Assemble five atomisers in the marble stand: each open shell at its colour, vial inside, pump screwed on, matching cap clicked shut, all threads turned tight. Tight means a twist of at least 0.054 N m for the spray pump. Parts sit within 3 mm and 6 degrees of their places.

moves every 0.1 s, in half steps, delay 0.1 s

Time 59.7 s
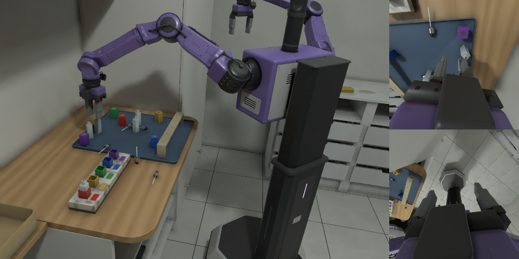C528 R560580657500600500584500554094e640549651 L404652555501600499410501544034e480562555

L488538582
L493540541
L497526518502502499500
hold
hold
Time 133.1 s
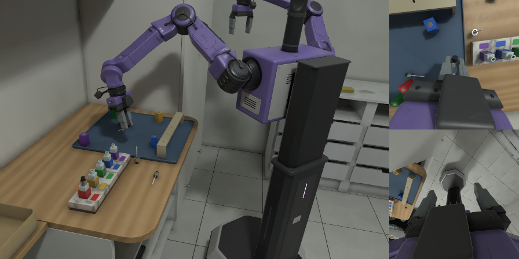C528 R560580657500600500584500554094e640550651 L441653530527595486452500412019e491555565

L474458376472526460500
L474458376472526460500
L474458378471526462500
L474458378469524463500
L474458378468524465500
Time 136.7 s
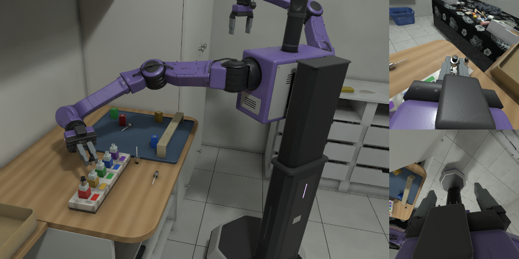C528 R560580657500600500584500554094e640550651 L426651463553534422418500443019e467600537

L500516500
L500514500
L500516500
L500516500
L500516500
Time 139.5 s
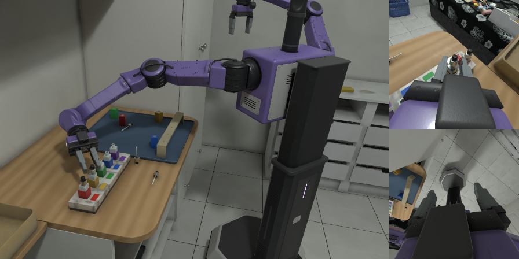C528 R560580657500600500584500554094e640550651 L426658463545547424414500449032e468596541

L500498500539522520500
L500498500539522520500
L498500501538522518500
L498500501540522518500
L498500501542522515500
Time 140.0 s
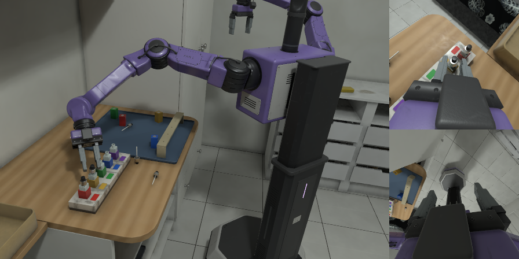C528 R560580657500600500584500554094e640550651 L426658463527571434407500463032e470579544

L500498500542522515500
L500500500541522513500
L501498502541522513500
L501498502543522511500
L501498502544522510500
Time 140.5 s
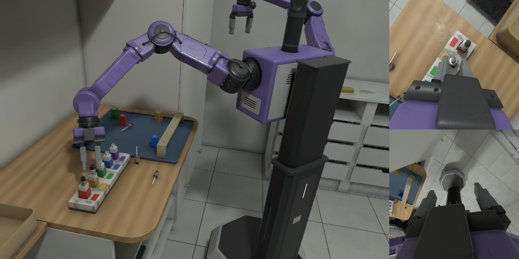C528 R560580657500600500584500554094e640550651 L425657463511589455403500477032e473563533

L501498502544520509500
L501500502543520507500
L501500502543522505500
L501500502545522504500e524484414
L501498502542520503500
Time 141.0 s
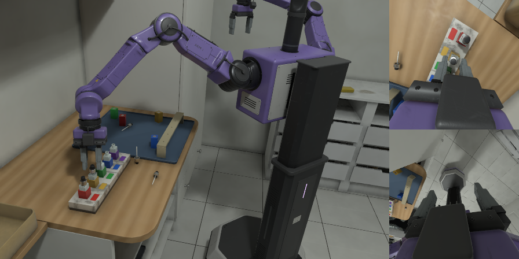C528 R560580657500600500584500554094e640550651 L426657464502598482400500492032e479555515

L502498501536518502500e509506450
L501498502525530501500e501510475
L500500500515558500500e489516505
L499498502506586500500e486514518
L500500500502606499500e487512520
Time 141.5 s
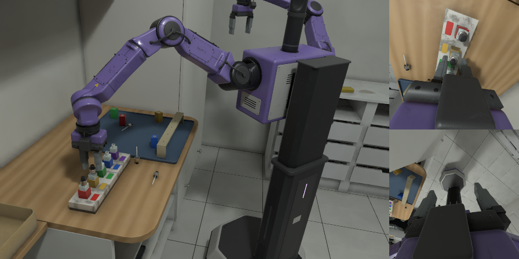C528 R560580657500600500584500554094e640550651 L426657464500600500402500521032e479556510

L500500500500614500500e493506512
L500500500500616500500
L502500499500600500500e499500498
L500500500500566500500
hold
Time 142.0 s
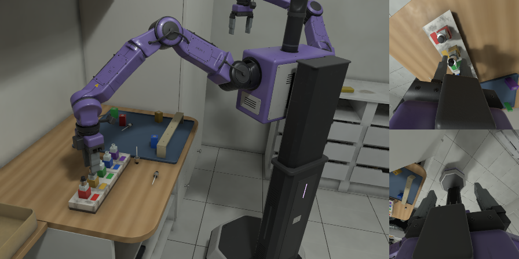C528 R560580657500600500584500554094e640550651 L426657464500600500439500580032e478557511

L500498500
hold
hold
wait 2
L500506500
L498512501500500500478
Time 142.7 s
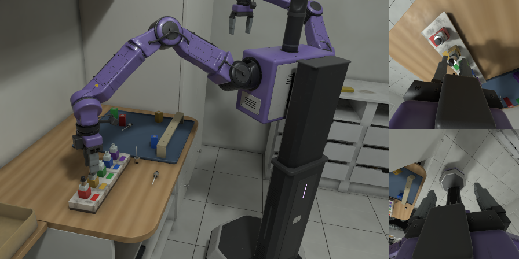C528 R560580657500600500584500554094e640550651 L426657464500600500443500582032e478557511

L498514501
hold
hold
hold
L500512500
hold
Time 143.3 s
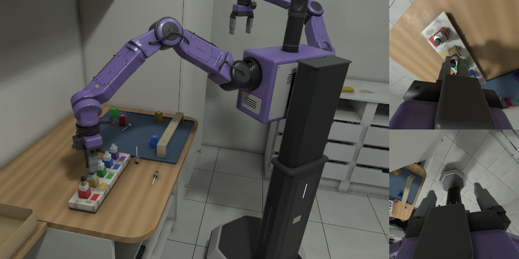C528 R560580657500600500584500554094e640550651 L425658464499600500443500582019e478557511

L500514500
hold
hold
L498504499500500500500
hold
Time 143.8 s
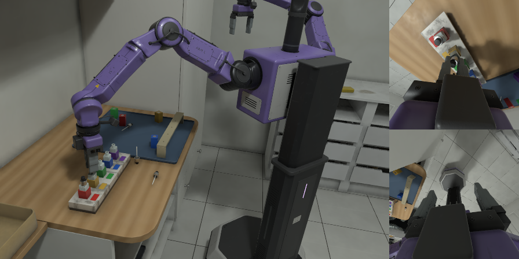C528 R560580657500600500584500554094e640550651 L426658464499600500443500582019e478557511

hold
hold
hold
L500500500
hold
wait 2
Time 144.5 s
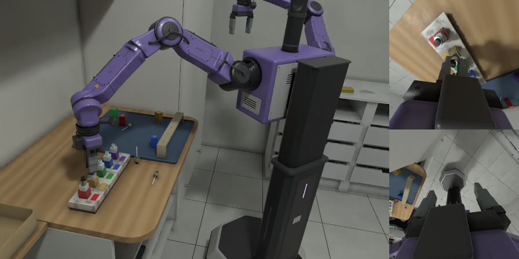C528 R560580657500600500584500554094e640550651 L425658464499600500443500582019e478557511

hold
L500500500500500500513
hold
hold
hold
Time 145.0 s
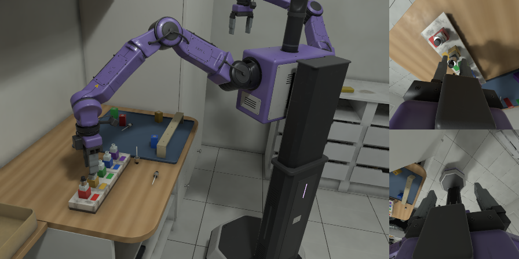C528 R560580657500600500584500554094e640550651 L425658464499600500443500582032e478557511

hold
L502498501
L502498501499500498500
hold
hold
hold
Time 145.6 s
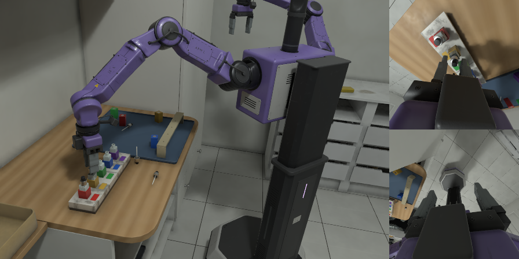C528 R560580657500600500584500554094e640550651 L425657464500600500443500582032e478557511

L498508501
L498516501502500499478
L498518501
hold
hold
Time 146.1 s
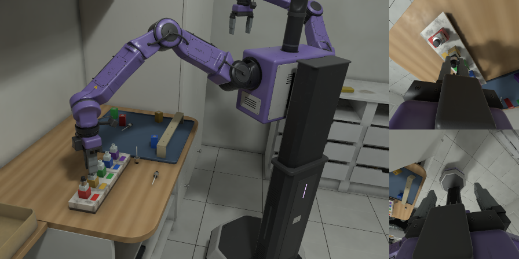C528 R560580657500600500584500554094e640549651 L425658464500600500443500582018e477558511

L500510500500506500500
L498510501500542500500e500502500
L500510500500582500500e499502498
L500510500500616500500e498504501
L500510500500630500500e499502496
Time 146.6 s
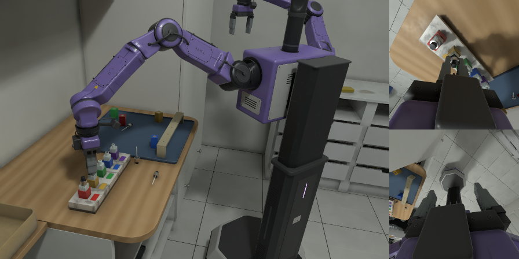C528 R560580657500600500584500554094e640550651 L425659464500600500473500596018e478558511

L500510500500634500500e498504499
L500510500499636498500e497504497
L500510500499636498500e498504499
L500510500499638498500e496506499
L500510500502638499500e499504498
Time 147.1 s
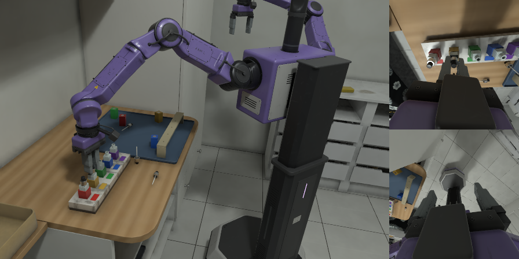C528 R560580657500600500584500554094e640550651 L425659464500600500560500580018e478558511

L500510500502638499500e498504499
L500510500502636499500e501502496
L500510500500636500500e498504501
L500510500500636500500e500502494
L500510500500636500500
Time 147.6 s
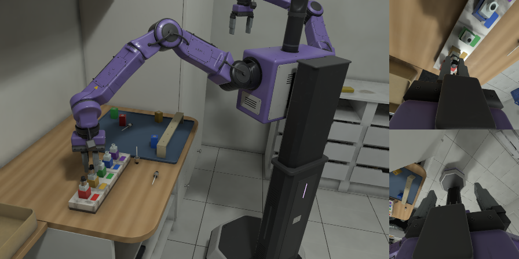C528 R560580657500600500584500554094e640550651 L425659464500600500600500500018e478558511

L500510500500638500500
L500510500500630500510
L500510500500596500508
L500508500500556500500
hold
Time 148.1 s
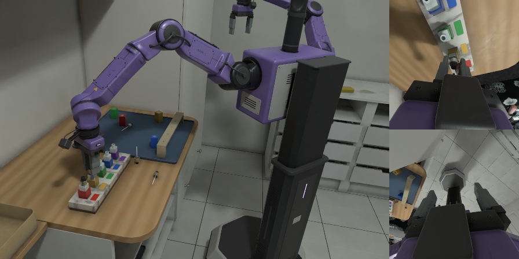C528 R560580657500600500584500554094e640550651 L425660464500600500571500430026e480557506

L501498502500498500500
L502498501500456500500
L500500500500410500500
L500500500500374500500e482512534
L500500500500356500500
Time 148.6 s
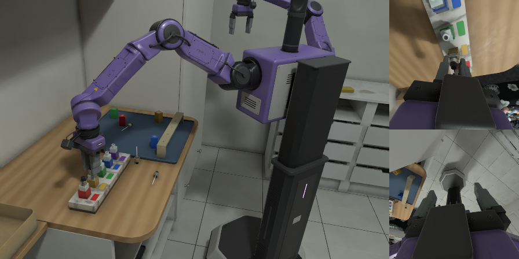C528 R560580657500600500584500554094e640550651 L425660464500600500591500458026e479558508

L500500500500352500500
L501500502500352500500
L500500500500352500500
L500500500500352500500
L500500500500350500500e485518527
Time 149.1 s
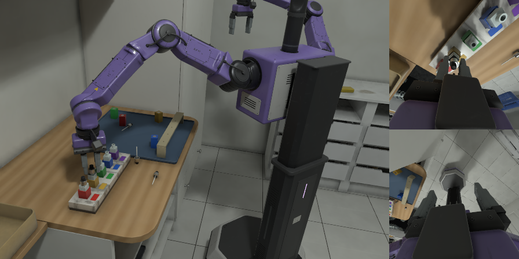C528 R560580657500600500584500554094e640550651 L425660464500600500584500555026e476560514

L500500500500350500500
L500500500500350500500
L500500500500352500500
L500500500500352500500
L500500500500352500500e489518520
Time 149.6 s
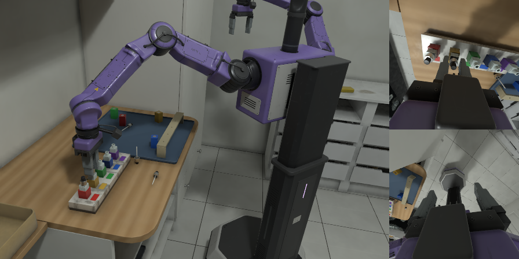C528 R560580657500600500584500554094e640550651 L425660464500600500497500600026e473564519

L500500500500350500500
L500500500500350500500
L500500500500350500500
L502498499500350500500
L502498499500350500500e494514514
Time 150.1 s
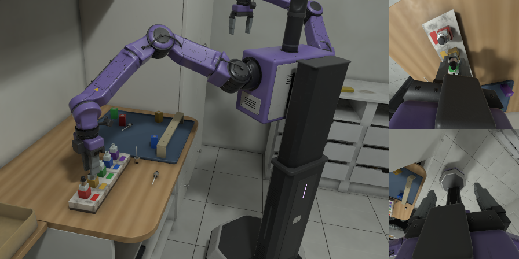C528 R560580657500600500584500554094e640550651 L425660464500600500413500549026e472566522

L502498499500352500500
L500500500500352500500
L500500500500352500500
L500500500500350500500e495512512
L500500500498350501500
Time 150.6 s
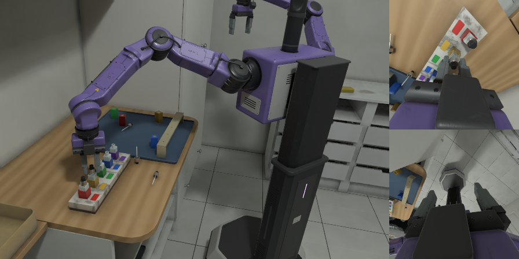C528 R560580657500600500584500554094e640550651 L425660464500600501408501461026e471568523

L500500500498350501500
L501500502498352501500
L500500500500352500500e496512507
L500500500500358500500
L500500500500396500500
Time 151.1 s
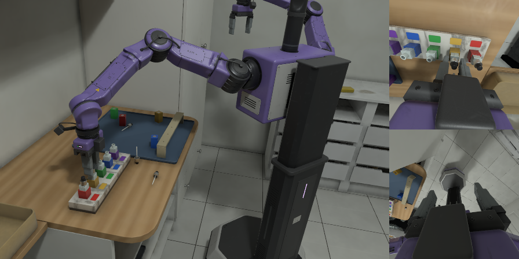C528 R560580657500600500584500554094e640549651 L425660464500600500495500400026e470571526

L500500500500440500500
hold
L502500499500494500484
hold
hold
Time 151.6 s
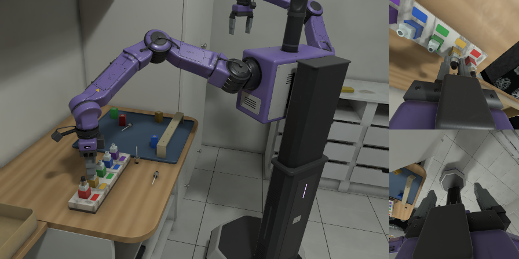C528 R560580657500600500584500554094e640549651 L425660464500600500521500402018e470571526

hold
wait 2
L500500500500546500500
L500500500500590500500
L500500500500630500500e503494495
L500500500500644500500
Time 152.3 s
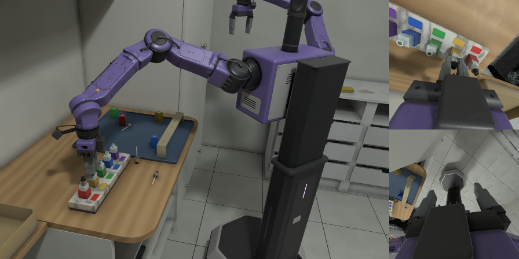C528 R560580657500600500584500554094e640550651 L425660464500600500485500401018e470570525

L500500500500648500500
L500500500500650500500e502492493
L500500500500650500500
L500500500500650500500
L500500500501648502500e504490491
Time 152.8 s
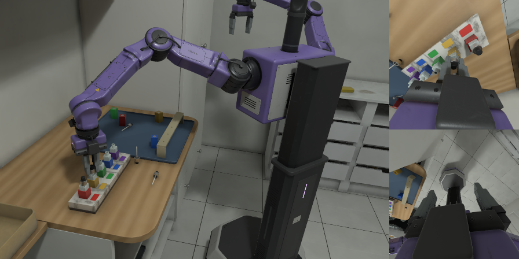C528 R560580657500600500584500554094e640549651 L425660464500600500408500461018e471569524

L500500500501648502500
L500500500502650499500
L500500500500650500500
L500500500500650500500e505490488
L500500500500648500500
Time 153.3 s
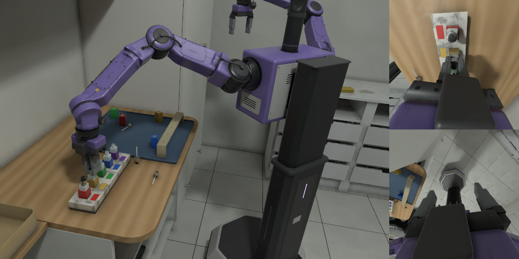C528 R560580657500600500584500554094e640550651 L425660464500600500419500558018e472566522

L500500500500648500500
L500500500500650500500
L500500500500650500500
L500500500500650500500e508488483
L500500500500650500500
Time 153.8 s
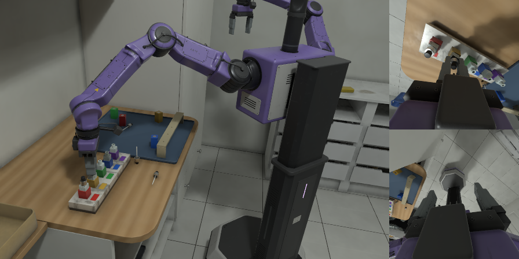C528 R560580657500600500584500554094e640550651 L425661464500600500507500600018e473563518

L500500500500650500500
L500500500500648500500
L500500500500648500500e510486476
L500500500500648500500
L500500500500650500500
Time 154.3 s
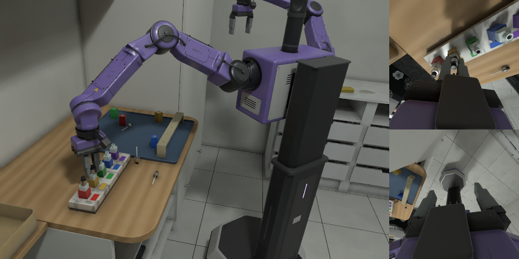C528 R560580657500600500584500554094e640550651 L425661464500600500584500555018e475561515

L500500500500650500500
L500500500500650500500e513488473
L500500500500648500500
L500500500500642500510
L500500500500604500508
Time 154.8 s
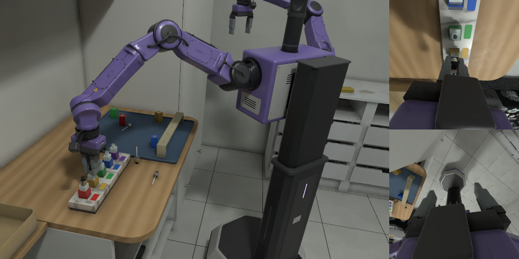C528 R560580657500600500584500554094e640550651 L425661464500600500586500449022e478558508

hold
L500500500500522500500
L500500500500498500500
L500500500500456500500
L500500500500410500500
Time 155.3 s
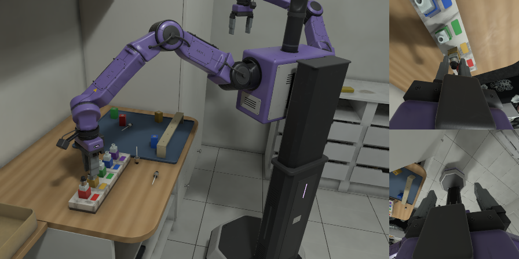C528 R560580657500600500584500554094e640550651 L425661464500600500573500432026e479558507

L500498500500374500500
L501498502500356500500e483512536
L501498502500352500500
L502500501500350500500
L500500500500350500500
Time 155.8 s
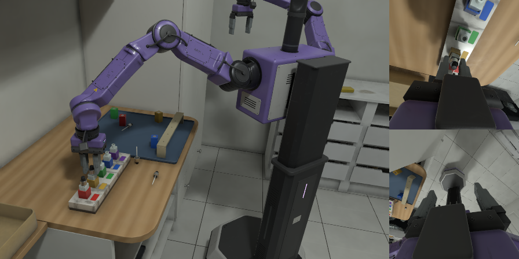C528 R560580657500600500584500554094e640550651 L425661464500600500600500507026e477560511

L502500499500352500500
L500500500500352500500e487518527
L500500500500352500500
L500500500500350500500
L500500500500350500500
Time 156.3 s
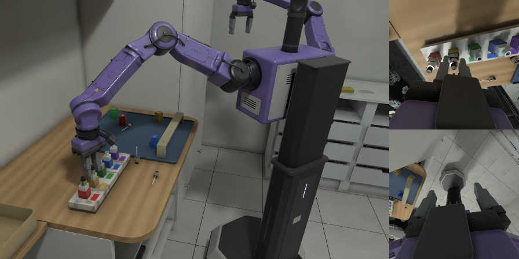C528 R560580657500600500584500554094e640550651 L425661464500600500537500593026e474563518

L500500500500350500500
L502500499500350500500e489516520
L500500500500352500500
L500500500500352500500
L500500500500352500500
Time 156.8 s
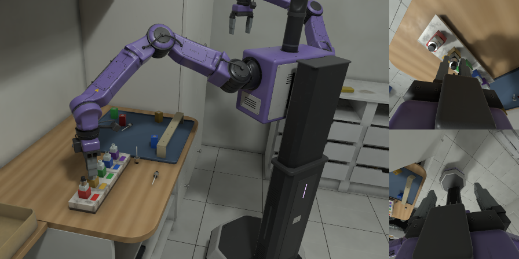C528 R560580657500600500584500554094e640549651 L425661464500600500440500580026e472566521

L500500500500350500500e494516514
L500498500500350500500
L500498500500350500500
L500498500500350500500
L500500500500350500500e495512512
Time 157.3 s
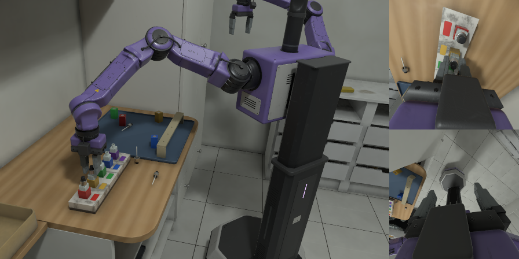C528 R560580657500600500584500554094e640550651 L425661464500600500401500490026e471568523

L500500500500350500500
L500500500500358500500
L500500500500396500500
hold
hold
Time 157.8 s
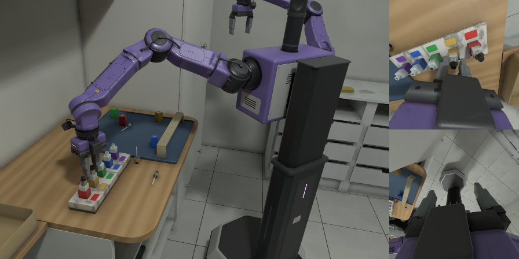C528 R560580657500600500584500554094e640549651 L425661464500600500442501419026e470570525

L502500499500494500484
hold
hold
hold
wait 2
L500500500500546500500
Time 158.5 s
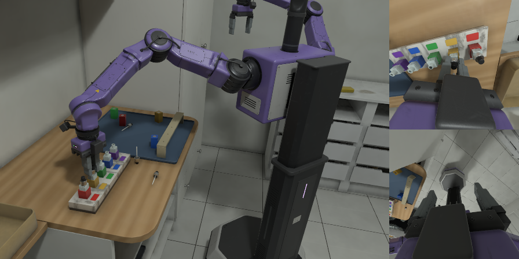C528 R560580657500600500584500554094e640549651 L425661464500600500444500417019e470570525

L500500500500592500500e502498499
L500500500500632500500
L500500500500644500500
L500500500500648500500
L500500500500648500500e504490493
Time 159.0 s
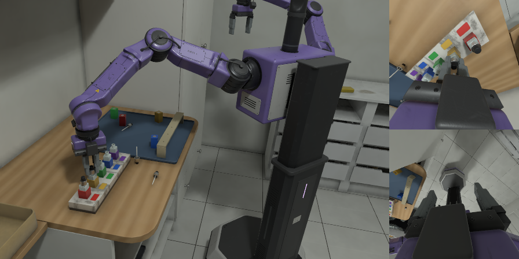C528 R560580657500600500584500554094e640550651 L425661464500600500408500461019e471569524

L500500500500650500500
L500500500500650500500
L500500500500650500500
L500500500500650500500e505488488
L500500500500650500500
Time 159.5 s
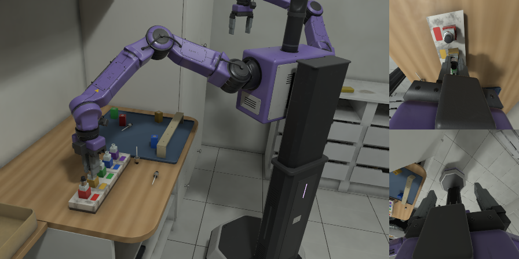C528 R560580657500600500584500554094e640550651 L425661464500600500425500566019e472566521

L500500500500650500500
L500500500500648500500
L500500500500648500500e508488485
L500500500500648500500
L500500500500650500500
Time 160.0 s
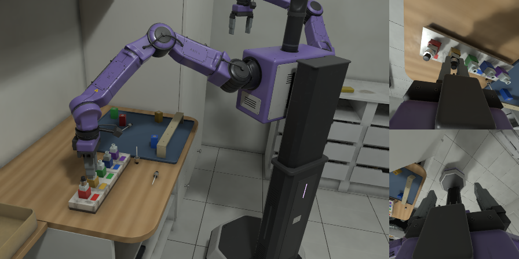C528 R560580657500600500584500554094e640550651 L425661464500600500517500599019e473564518

L500500500500650500500
L500500500501650502500e511486478
L500500500501650502500
L500500500501650502500
L500500500500650500500
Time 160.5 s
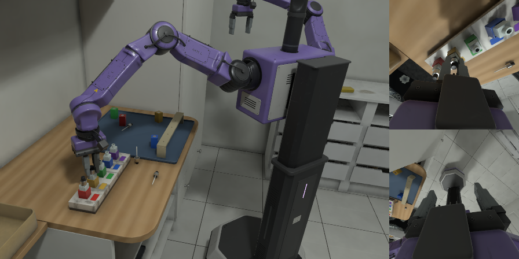C528 R560580657500600500584500554094e640550651 L425661464500600500593500537019e475561513

L500500500500648500500
L499500498500648500500e515488471
L500500500500642500500
L500500500500604500500
L500498500500560500500
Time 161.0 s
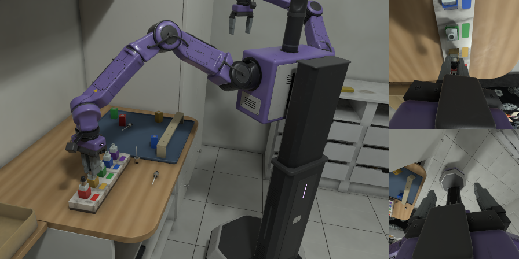C528 R560580657500600500584500554094e640550651 L425661464500600500581500441019e478559508

hold
hold
hold
hold
L500500500500478500500
L500500500500458500512
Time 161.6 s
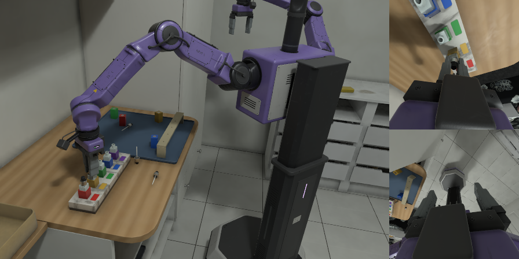C528 R560580657500600500584500554094e640550651 L425661464500600500570500429018e479558507

L500500500500458500500
hold
hold
L500494500
L500474500
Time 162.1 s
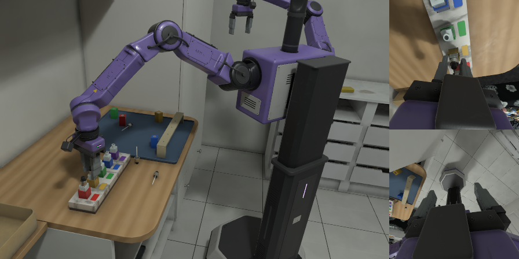C528 R560580657500600500584500554094e640550651 L425661464500600500583500444030e478559508

L501450504500498500500
L501428527500496500500
L501422556500492500511e521446554
L501442593500486500500e518448574
L500472620500482500500e515458585
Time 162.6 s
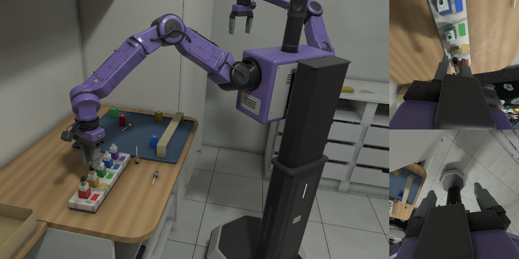C528 R560580657500600500584500554094e640549651 L425651468500600500584500446042e481551515

L501500637500480500500e513470586
L500512643500480500500e513478586
L501514645500480500500e513484586
L501514645502480499500e513490586
L501514645502480499500
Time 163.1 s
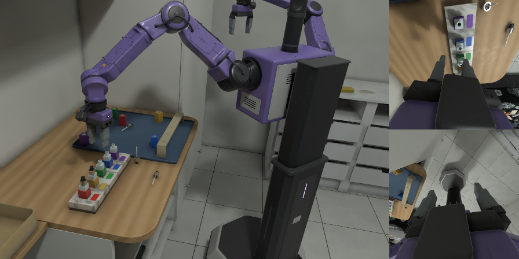C528 R560580657500600500584500554094e640549651 L425650495500600499591500458041e484546532

L501514645502478499500
L501514645502480499500
L501512645500478500500
L500512643500480500500e521512581
L500512643500480500500e523516581
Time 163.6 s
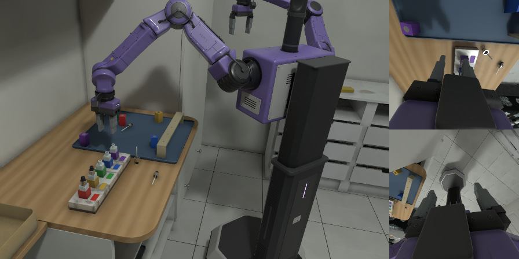C528 R560580657500600500584500554094e640549651 L425653524500600500596500472041e488546548

L501514645502480499500e521520577
L501514645502480499500e522522573
L501514645502478499500e521526569
L500514643502478499500e523530566
L500514643500478500500
